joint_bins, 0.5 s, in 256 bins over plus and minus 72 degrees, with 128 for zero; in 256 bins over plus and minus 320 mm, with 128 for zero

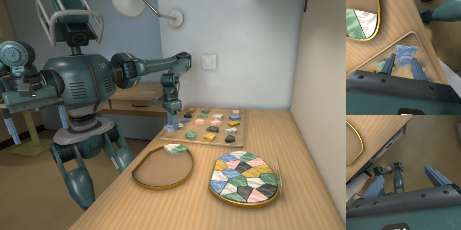R joints 113 66 -89 125 -70 102 -119, 340 -257 229, 0 0 -100, 0 -100 0, 110. L joints 98 68 -107 133 86 -81 -46, 329 253 69, 0 0 -100, -94 35 0, 43. Torso joints 335. Base. Camera 980 -355 444, -68 64 -35, 70 71 -7

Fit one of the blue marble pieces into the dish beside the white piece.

128 128 128 128 128 128 128 255 127 111 131 123 130 129 220 92 127 128 128 128
